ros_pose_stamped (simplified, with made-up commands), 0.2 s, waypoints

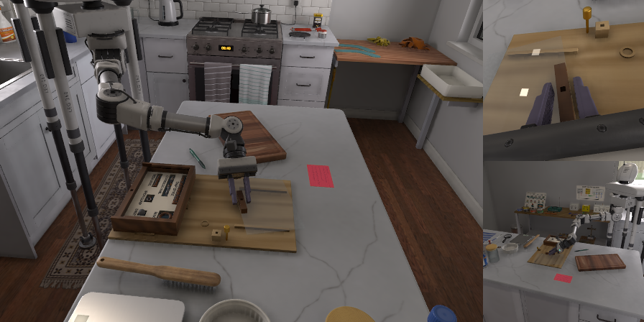R 979 -20 951, 69 -45 -57, -56 -83 -1, 29. Base. Camera 1512 -570 1570, -59 60 -54, 70 71 3
pose: {position: {x: 0.9788, y: -0.0204, z: 0.9511}, orientation: {x: 0.847, y: -0.261, z: 0.445, w: 0.130}}
gripper: {position: 0.0288}
base: {forward: 0.0000, left: 0.0000, turn_left: 0.000}

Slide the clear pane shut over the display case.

pose: {position: {x: 0.9786, y: -0.0207, z: 0.9524}, orientation: {x: 0.847, y: -0.261, z: 0.444, w: 0.130}}
gripper: {position: 0.0000}
base: {forward: 0.0001, left: -0.0002, turn_left: 0.000}
